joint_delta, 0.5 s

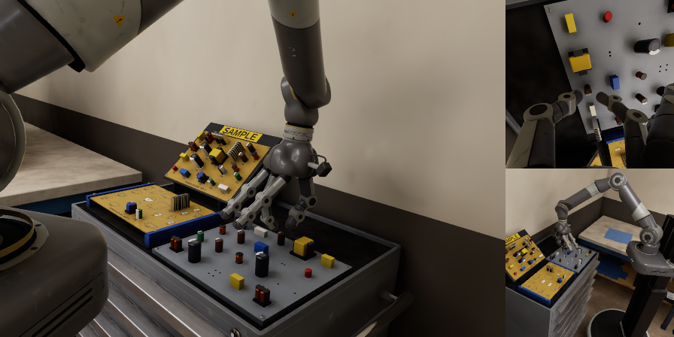R joints 41 46 28 91 -39 64 -159, 602 -194 55, -8 8 -99, -71 69 11, 23, tips 0 -25 176, 30 125 157, 0 22 178, -30 123 158. Torso joints 899. Base. Camera -177 -329 378, 93 25 -26, 27 -96 5

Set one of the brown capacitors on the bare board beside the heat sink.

R497505497500497492506499t500500500i500500500m500500500r500502498 B500500500
